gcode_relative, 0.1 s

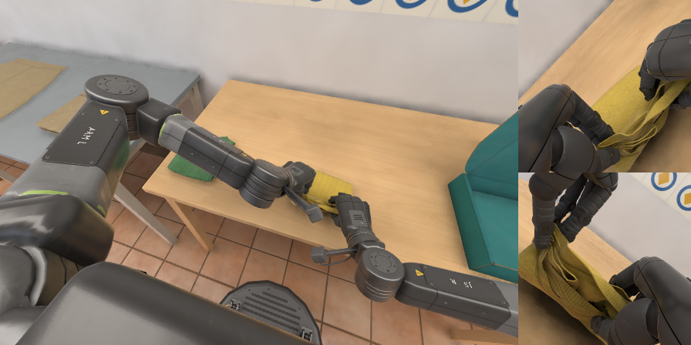R 397 -86 42, 48 16 -86, 84 20 50, 3, tips 16 38 123, 22 57 125, 4 56 125, -13 52 122, -27 52 109. L 394 10 82, 12 -11 -99, -91 39 -16, 2, tips 15 -33 125, 21 -50 125, 4 -50 125, -13 -47 122, -28 -49 109. Base. Head 18 51. Camera 86 24 568, 56 20 -80, 32 -95 -2

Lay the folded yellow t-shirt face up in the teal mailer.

T1 G91 G1 X1.2 Y-1.0 Z7.0 A-0.6 B0.9 C0.9 S0.0
T1 M100 (thumb) 0.1 0.9 -0.7
T1 M100 (little) -0.1 -1.0 0.0
T2 G91 G1 X1.1 Y-0.4 Z1.5 A-0.2 B-0.8 C0.3 S0.0
